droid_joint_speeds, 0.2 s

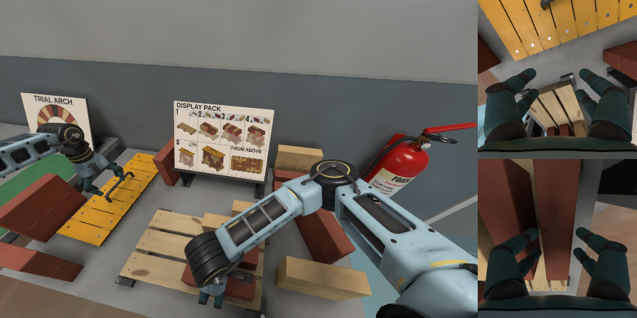R joints 74 5 -103 121 -112 86 133, 215 48 168, 0 0 -100, -97 25 0, 53, tips 19 -35 130, 19 35 131, -19 35 131, -19 -34 131. L joints 102 62 -117 72 -79 76 -30, 522 457 234, 0 0 -100, 79 -61 0, 62, tips 19 39 131, 19 -39 131, -19 -39 131, -19 39 131. Torso joints 696. Base. Camera 135 -3 719, 70 -5 -71, -7 -100 0

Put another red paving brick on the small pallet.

[0.22, 0.40, 0.28, 0.30, 0.29, 0.13, -0.18, 0.47, 0.000, -0.005, 0.000, 0.000, -0.007, 0.000, 0.000, 0.000, 0.000, 0.000, -0.005, 0.000, 0.00, 0.00, 0.00, 0.00, 0.00, 0.00, 0.00, 0.44, 0.000, 0.000, 0.000, 0.000, 0.000, 0.000, 0.000, 0.000, 0.000, 0.000, 0.000, 0.000, -0.001, 0.000, 0.000, 0.00]
